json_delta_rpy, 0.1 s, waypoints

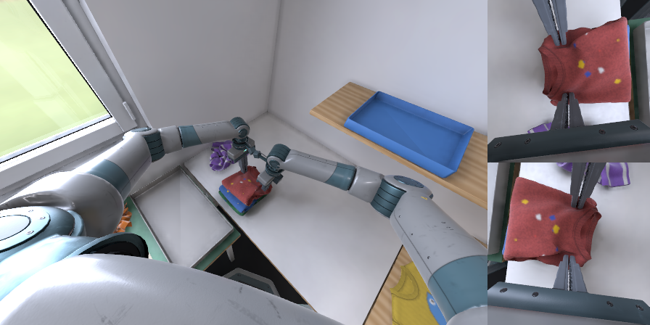R 557 59 859, 6 11 -99, 89 -46 0, 4. L 624 185 858, -6 -10 -99, -88 47 0, 4. Base. Head 18 52. Camera 128 25 1594, 58 19 -79, 31 -95 0

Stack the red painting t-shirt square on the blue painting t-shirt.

{"right": {"position": {"x": 0.3, "y": 1.0, "z": 20.2}, "rotation": {"roll": -0.4, "pitch": 0.3, "yaw": -0.1}, "grip": 0.07}, "left": {"position": {"x": 0.5, "y": 0.1, "z": 20.1}, "rotation": {"roll": 0.0, "pitch": 0.0, "yaw": -0.1}, "grip": 0.07}, "base": {"forward": 0.0, "left": 0.0, "turn_left": 0.1}, "head": {"pan": 0.1, "tilt": -0.2}}
